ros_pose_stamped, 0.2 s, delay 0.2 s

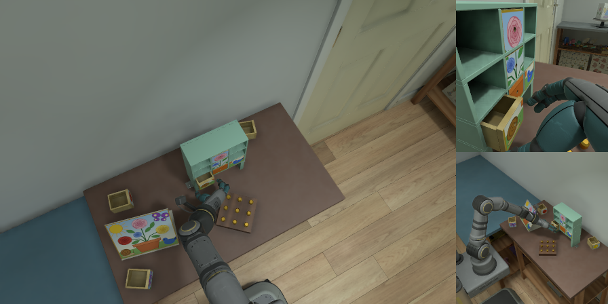R 546 -51 113, 67 0 -74, 0 -100 -1, 62, tips 13 2 105, 20 77 106, 5 77 105. Base. Camera 247 62 1098, 35 -20 -91, -46 -89 2
pose: {position: {x: 0.5463, y: -0.0510, z: 0.1127}, orientation: {x: -0.933, y: 0.003, z: -0.360, w: 0.004}}
gripper: {position: 0.0624}
thumb: {thumb_x: 0.0129, thumb_y: 0.0017, thumb_z: 0.1046}
index: {index_x: 0.0200, index_y: 0.0767, index_z: 0.1057}
middle: {middle_x: 0.0055, middle_y: 0.0767, middle_z: 0.1052}
base: {forward: 0.0000, left: 0.0000, turn_left: 0.000}

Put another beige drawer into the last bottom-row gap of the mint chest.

pose: {position: {x: 0.5525, y: -0.0270, z: 0.1043}, orientation: {x: -0.934, y: 0.001, z: -0.358, w: 0.000}}
gripper: {position: 0.0623}
thumb: {thumb_x: 0.0128, thumb_y: 0.0025, thumb_z: 0.1047}
index: {index_x: 0.0200, index_y: 0.0763, index_z: 0.1057}
middle: {middle_x: 0.0054, middle_y: 0.0760, middle_z: 0.1052}
base: {forward: -0.0002, left: -0.0001, turn_left: 0.000}
